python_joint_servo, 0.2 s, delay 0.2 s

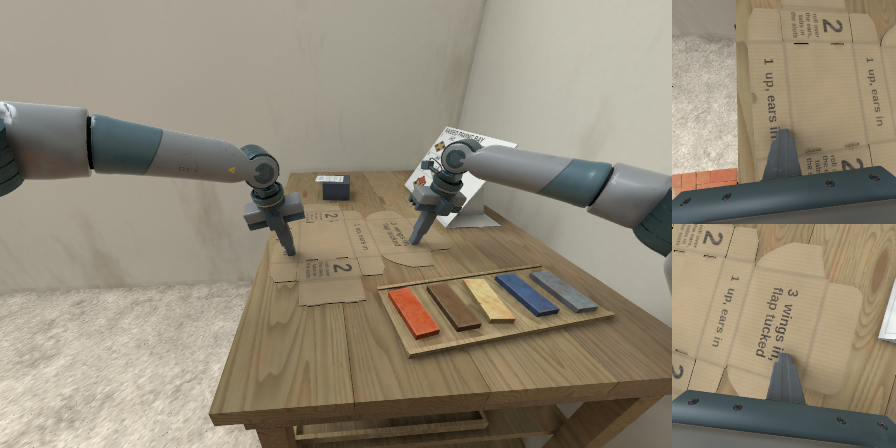R joints 108 50 -100 89 102 -78 34, 693 -323 18, 20 18 -96, 9 -98 -17, 0. L joints 120 18 -120 90 -69 57 -114, 691 31 18, 25 -17 -95, 2 -98 18, 0. Torso joints 455. Base. Head -8 28. Camera 142 -15 390, 87 -12 -48, -14 -99 0
right.servo_j([1.885, 0.880, -1.750, 1.552, 1.787, -1.363, 0.588])
right.gripper.move(0.000)
left.servo_j([2.101, 0.312, -2.091, 1.572, -1.198, 1.001, -1.991])
left.gripper.move(0.000)
torso.move(0.455)
base.move(0.000, 0.000, 0.000)
head.move(-0.141, 0.496)

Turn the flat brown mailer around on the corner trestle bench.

right.servo_j([1.825, 0.742, -1.745, 1.409, 1.679, -1.181, 0.581])
left.servo_j([2.123, 0.373, -2.115, 1.664, -1.183, 0.995, -1.984])
torso.move(0.454)
